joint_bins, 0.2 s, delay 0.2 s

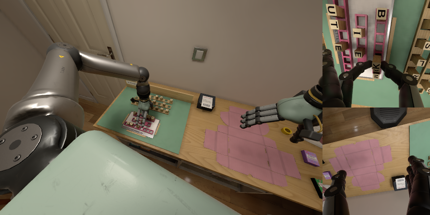R joints 144 41 -124 123 -73 35 75, 436 -212 375, 0 0 -100, 0 100 0, 126, tips 0 -75 145, 23 74 147, 0 74 147, -23 74 147. L joints 95 56 -120 108 -67 -1 -32, 443 328 79, -9 -1 -100, 99 14 -9, 13, tips 0 17 145, 23 -93 137, 0 -14 146, -23 -96 135. Torso joints 794. Base. Head 28 53. Camera 121 36 713, 53 28 -80, 47 -88 0

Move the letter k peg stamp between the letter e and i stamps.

128 128 128 128 128 128 128 255 128 128 128 128 128 128 128 128 128 128 128 128 127 136 135 133 124 129 170 1 128 128 128 128 131 130 128 128 128 128 129 129 128 128 128 128 128 128
